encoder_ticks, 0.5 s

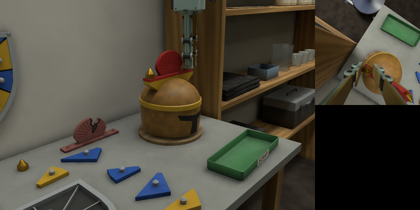R joints -34 43 99 0 38 8, 694 443 238, 0 0 -100, -43 90 0, 37. Torso joints 212. Camera 49 1241 420, 68 -67 -32, -71 -71 -3
1664,2540,3178,2044,2476,2143,37,212

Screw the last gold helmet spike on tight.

1669,2540,3180,2045,2471,1734,33,212
